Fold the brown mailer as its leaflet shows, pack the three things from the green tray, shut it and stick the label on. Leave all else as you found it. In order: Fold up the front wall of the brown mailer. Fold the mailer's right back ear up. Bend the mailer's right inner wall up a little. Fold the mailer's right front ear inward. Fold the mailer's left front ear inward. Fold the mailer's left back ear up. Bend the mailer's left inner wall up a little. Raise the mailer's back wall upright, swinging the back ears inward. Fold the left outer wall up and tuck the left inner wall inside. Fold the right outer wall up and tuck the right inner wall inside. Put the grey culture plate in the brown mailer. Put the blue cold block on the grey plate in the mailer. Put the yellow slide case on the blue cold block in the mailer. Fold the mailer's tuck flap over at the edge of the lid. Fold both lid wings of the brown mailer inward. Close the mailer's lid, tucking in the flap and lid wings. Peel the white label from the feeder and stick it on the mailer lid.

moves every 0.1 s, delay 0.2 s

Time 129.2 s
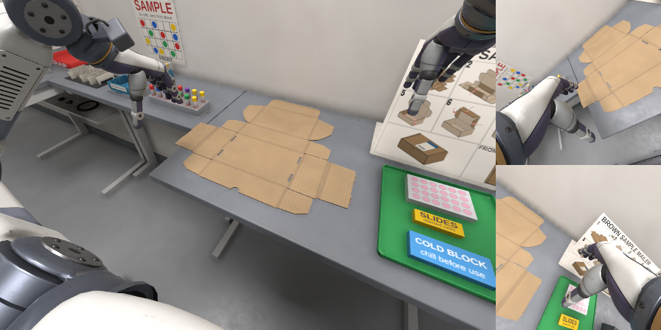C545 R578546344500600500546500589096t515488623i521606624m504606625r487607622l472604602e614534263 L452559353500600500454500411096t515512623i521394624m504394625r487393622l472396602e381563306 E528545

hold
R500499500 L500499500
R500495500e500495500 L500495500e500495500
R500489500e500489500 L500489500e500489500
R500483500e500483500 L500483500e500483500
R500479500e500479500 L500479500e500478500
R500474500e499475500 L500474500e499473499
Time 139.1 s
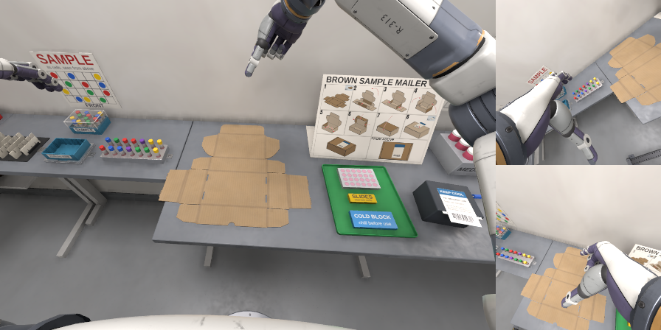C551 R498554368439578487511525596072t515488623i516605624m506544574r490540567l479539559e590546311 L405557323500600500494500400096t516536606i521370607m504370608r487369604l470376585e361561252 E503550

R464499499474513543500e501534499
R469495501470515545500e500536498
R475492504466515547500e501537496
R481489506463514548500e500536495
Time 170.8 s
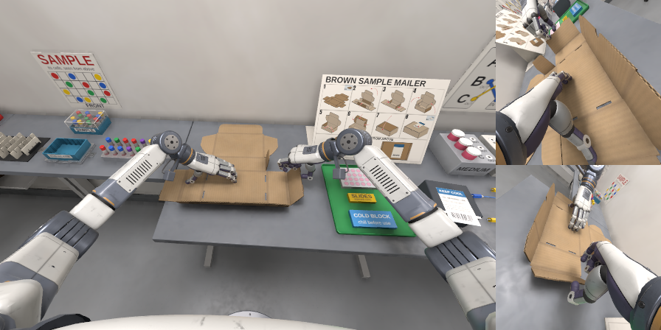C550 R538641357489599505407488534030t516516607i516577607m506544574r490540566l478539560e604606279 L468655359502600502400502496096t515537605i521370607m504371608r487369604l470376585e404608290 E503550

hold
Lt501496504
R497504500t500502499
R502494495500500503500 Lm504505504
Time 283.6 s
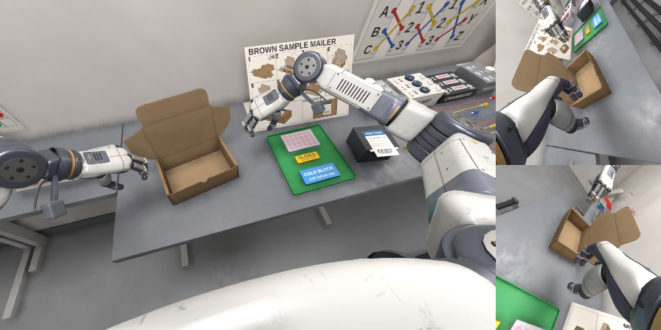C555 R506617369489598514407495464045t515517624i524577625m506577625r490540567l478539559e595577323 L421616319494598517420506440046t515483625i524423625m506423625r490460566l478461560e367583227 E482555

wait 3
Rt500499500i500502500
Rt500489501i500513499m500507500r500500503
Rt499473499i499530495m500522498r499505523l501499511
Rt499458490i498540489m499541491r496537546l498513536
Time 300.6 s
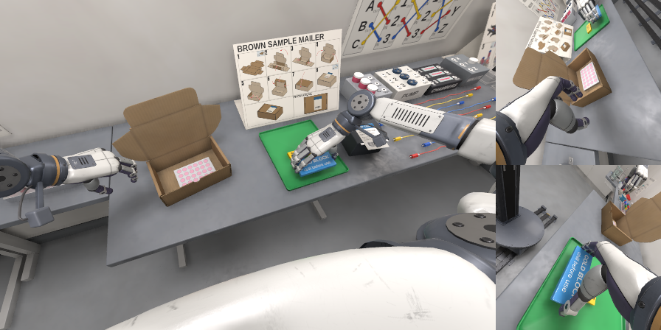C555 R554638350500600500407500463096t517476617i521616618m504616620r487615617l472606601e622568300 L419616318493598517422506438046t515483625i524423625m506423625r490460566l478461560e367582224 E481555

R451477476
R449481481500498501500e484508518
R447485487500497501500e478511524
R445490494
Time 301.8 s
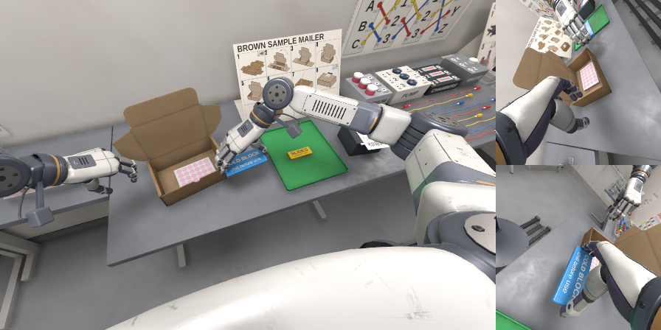C555 R491625342501600499411500454096t516475615i522616618m504615621r487615617l472606601e583581328 L419616318493598517422505438046t515483625i524423625m506423625r490460566l478461560e367582224 E481555

R440502508501498501500e442502513
R441502508501498501500
R444501508500497500500
R464500505
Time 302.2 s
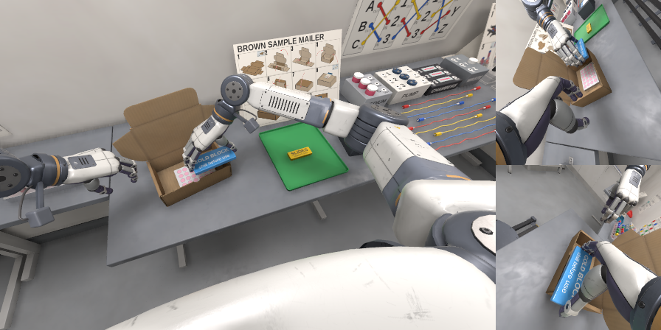C555 R467626345500600499413500451096t516474617i522615619m505615621r488615617l472606601e560583333 L419616318493598517422505438046t515483625i524423625m506423625r490460566l478461560e367582224 E481555

R485500502
R500500501
R503500500501500501500
R502500500
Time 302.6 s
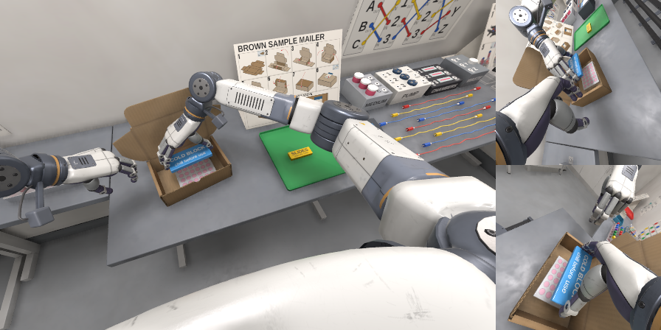C555 R455627347501600499414500449096t516474617i522615619m505615621r488615617l472606601e550582334 L419616318493598517422506438046t515483625i524423625m506423625r490460566l478461560e367582224 E481555

hold
R499507500
R499519500
R500530500
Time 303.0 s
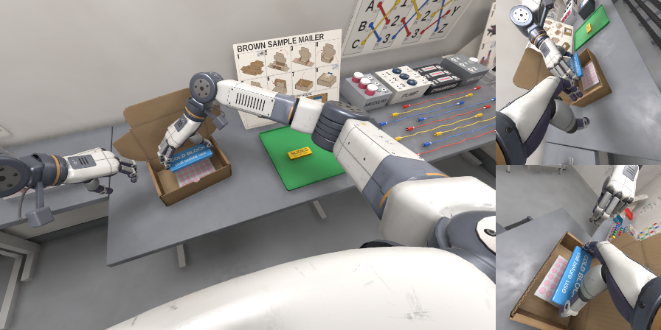C555 R455627347500600500414500449096t516474617i522615619m505615621r488615617l472606601e550582333 L419616318493598517422506438046t515483625i524423625m506423625r490460566l478461560e367582224 E481555

R499534500
R499532499
R499528499
R500521499
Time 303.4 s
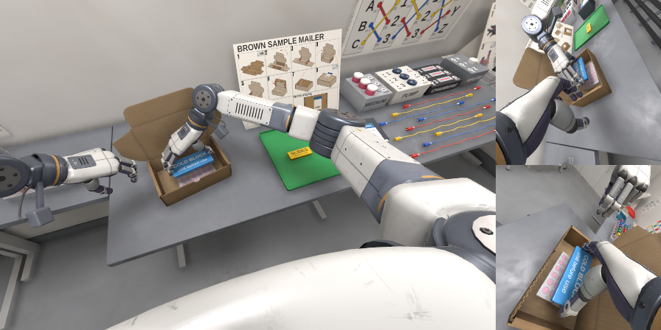C555 R455638347500600500414500449096t516474617i522615619m505615621r488615617l472606601e548588331 L419616318493598517422506438046t515483625i524423625m506423625r490460566l478461560e367582224 E481555

R500517500
R500512500
R500507500
Re501498501
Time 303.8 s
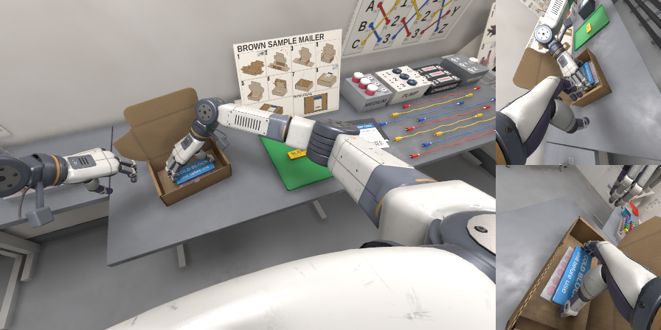C555 R455646347500600500414500449096t516474617i522615619m505615621r488615617l472606601e547591329 L419616318493598517422506438046t515483625i524423625m506423625r490460566l478461560e367582224 E481555

hold
hold
Rt501504501i500489504m500493501r500496502
Rt498501501i500497502m500498501r500499501
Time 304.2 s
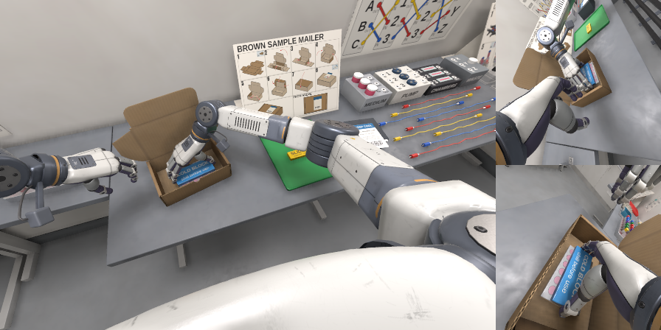C555 R455647347500600500414500449096t516474617i522615619m505615621r488615617l472606601e548591330 L419616318493598517422506438046t515483625i524423625m506423625r490460566l478461560e366582224 E481555

Rt499499499i500501499m500501499r500501499l500501499
Rt499497498i500503498m500503498r500503497l500503498
Rt499496497i500505496m500505496r500505496l500505496
Rt499491490i499509492m500513489r500510492l498516486
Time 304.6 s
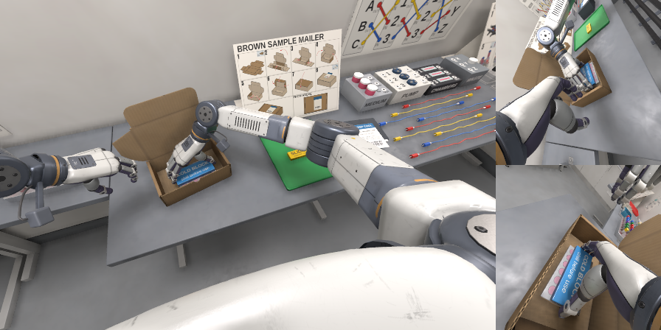C555 R455647347500600500414500449096t517473616i522617618m505616621r488616617l472606601e548591330 L419616318493598517422506438046t515483625i524423625m506423625r490460566l478461560e367582224 E481555

Rt498492490i499509492m499509492
Rt499497495i499506495m499507494r500508494
R500496500t499502501
R500481500
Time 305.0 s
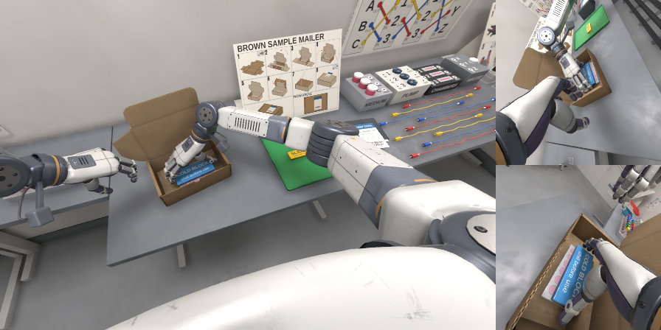C555 R455648347500600500414500449096t515464606i521626610m504627611r488625609l471621589e548591329 L419616318493598517422506438046t515483625i524423625m506423625r490460566l478461560e367582224 E481555

R500463501
R500451500500501500500
R503453500
R520467501e522484507
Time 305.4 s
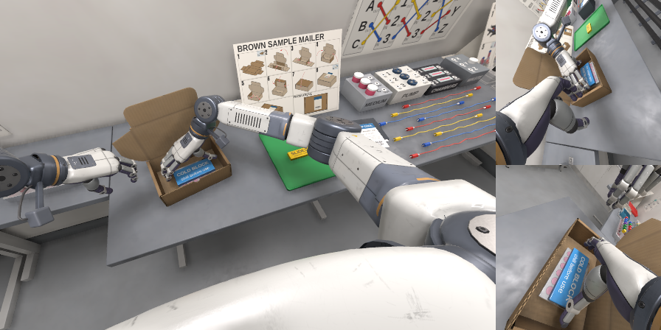C555 R455638347500600500414500449096t515466608i521627609m504628610r488628607l470622587e549586332 L419616318493598517422506438046t515483625i524423625m506423625r490460566l478461560e367582224 E481555

R540485503
R553495504
R554497504
R553496504
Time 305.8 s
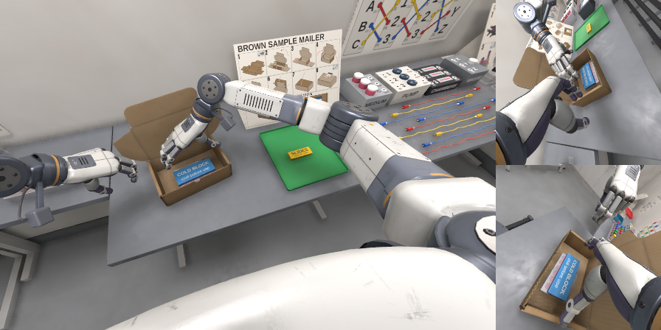C555 R465627348500600500413500450096t515466608i521627609m504628610r488628607l470622587e562583333 L419616318494598517422506438046t515483625i524423625m506423625r490460566l478461560e367582224 E481555

R553496503
R553496503
R553496503e543490487
R553497504
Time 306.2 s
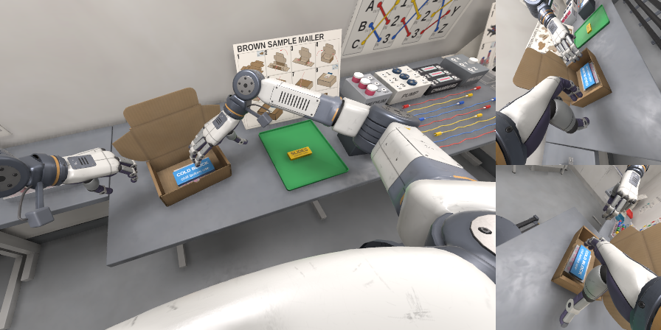C555 R486625349500600500413500450096t515466608i521627609m504628610r488628607l470622587e581582329 L419616318494598517422506438046t515483625i524423625m506423625r490460566l478461560e367582224 E481555

R553496504
R552496503
R552497504t500503503i500495504m500495504r500496504l501497503
R547503511499502500500t500502501i500498501m500499500
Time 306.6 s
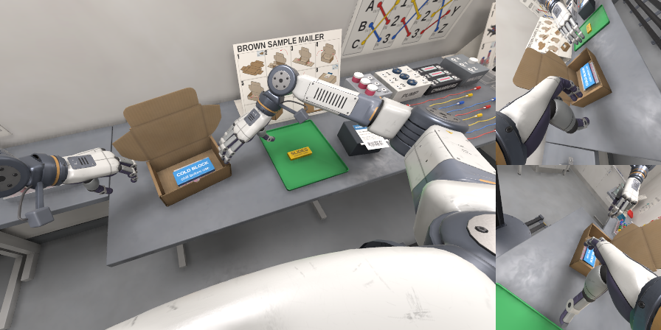C555 R507624350500600500413500450096t515466608i521627609m504628610r488628607l470622587e597577322 L419616318493598517422506438046t515483625i524423625m506423625r490460566l478461560e367582224 E481555

R542510518499505500500t500505504i500496502m500498501r500494505l501496504
R538514522500507500500i500495504m500495504r500494504l500497503
R537514522500507499500t500506506i500490508m500489509r500493504l500495504e513494491
R538514522500507499500t500509506r500494504
